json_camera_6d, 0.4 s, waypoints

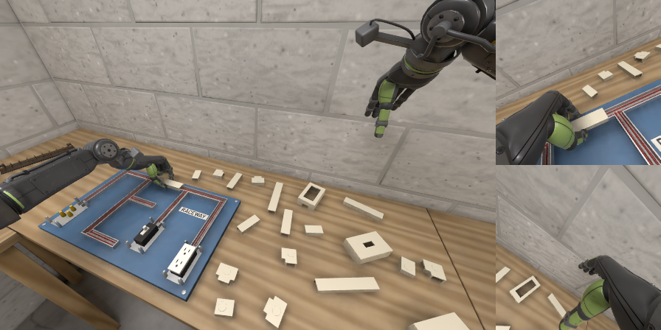R 294 -102 438, 0 80 60, 34 -57 75, 96, tips 15 -12 123, 21 106 124, 4 106 125, -13 107 122, -28 104 102. L -288 59 680, 30 81 51, -34 59 -73, 11, tips 14 -29 124, 15 -64 125, 6 -45 63, -10 -43 56, -22 -41 51. Base. Camera 492, 0 -80 -60
{"right": {"position": [0.294, -0.102, 0.438], "rotation": [-0.940, -0.206, 0.271, 0.340, -0.565, 0.751], "gripper": 0.096, "thumb": [0.015, -0.012, 0.123], "index": [0.021, 0.106, 0.124], "middle": [0.004, 0.106, 0.125], "ring": [-0.013, 0.107, 0.122], "little": [-0.028, 0.104, 0.102]}, "left": {"position": [-0.288, 0.059, 0.680], "rotation": [0.892, -0.043, -0.449, -0.340, 0.590, -0.732], "gripper": 0.011, "thumb": [0.014, -0.029, 0.124], "index": [0.015, -0.064, 0.125], "middle": [0.006, -0.045, 0.063], "ring": [-0.010, -0.043, 0.056], "little": [-0.022, -0.041, 0.051]}, "base": [0.000, 0.000, 0.000]}

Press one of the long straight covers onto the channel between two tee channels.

{"right": {"position": [0.295, -0.101, 0.437], "rotation": [-0.940, -0.206, 0.271, 0.340, -0.565, 0.751], "gripper": 0.096, "thumb": [0.015, -0.012, 0.123], "index": [0.021, 0.106, 0.124], "middle": [0.004, 0.106, 0.125], "ring": [-0.013, 0.107, 0.122], "little": [-0.028, 0.104, 0.102]}, "left": {"position": [-0.289, 0.077, 0.693], "rotation": [0.892, -0.044, -0.450, -0.340, 0.590, -0.732], "gripper": 0.000, "thumb": [0.018, -0.065, 0.108], "index": [0.022, -0.029, 0.108], "middle": [0.006, -0.045, 0.063], "ring": [-0.011, -0.043, 0.056], "little": [-0.021, -0.041, 0.052]}, "base": [0.000, 0.000, 0.000]}
